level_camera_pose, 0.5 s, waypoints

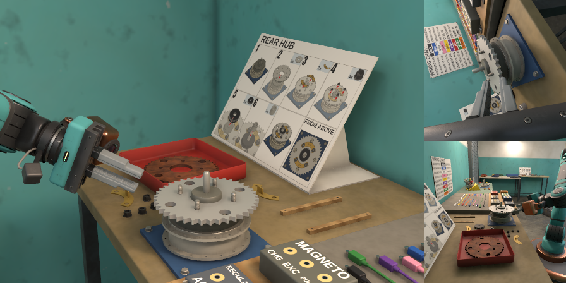R -127 328 783, 91 39 -11, -39 92 4, 16. Base. Camera 438, 0 32 95, 100 0 0
R468582446591539489461592504016 B500500500

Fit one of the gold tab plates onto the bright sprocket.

R465573456549587501413549497016
